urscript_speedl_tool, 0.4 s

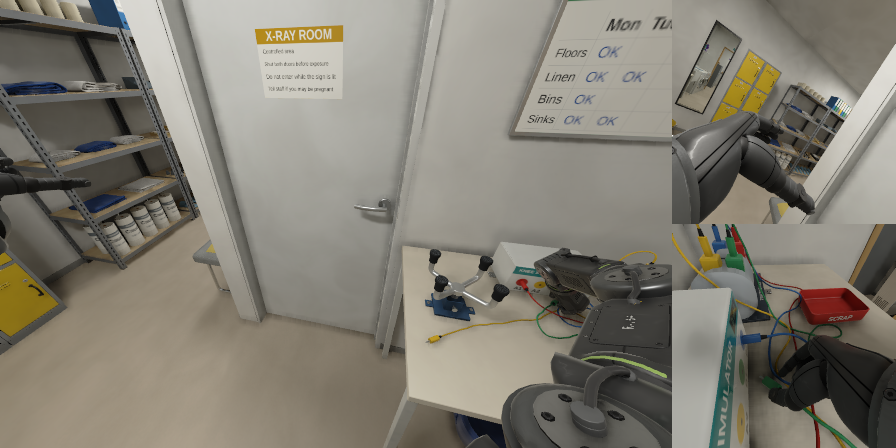R 678 564 445, 24 83 51, 68 23 -69, 9, tips 13 25 104, 13 56 105, 5 37 62, -8 34 55, -18 33 50. L -402 110 293, 2 18 98, 97 23 -6, 81, tips 13 10 103, 18 -89 104, 3 -89 105, -11 -90 102, -24 -88 86. Base. Head -28 33. Camera 603, 0 55 84, 100 0 0

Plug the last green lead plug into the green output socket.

speedl(in_tool([-0.008, 0.014, 0.037, 0.00, -0.02, -0.01]), a=5) # right
rq_move(219) # right
set_thumb([-0.001, -0.002, -0.001]) # right
set_index([0.000, 0.000, 0.000]) # right
set_middle([0.000, 0.000, 0.000]) # right
set_ring([0.000, 0.000, 0.000]) # right
set_little([0.000, 0.000, 0.000]) # right
speedl(in_tool([0.000, 0.000, 0.000, 0.00, 0.00, 0.00]), a=5) # left
rq_move(0) # left
set_thumb([0.000, 0.000, 0.000]) # left
set_index([0.000, 0.000, 0.000]) # left
set_middle([0.000, 0.000, 0.000]) # left
set_ring([0.000, 0.000, 0.000]) # left
set_little([0.000, 0.000, 0.000]) # left
set_base([0.000, 0.000, 0.000])
set_head([0.00, 0.00])
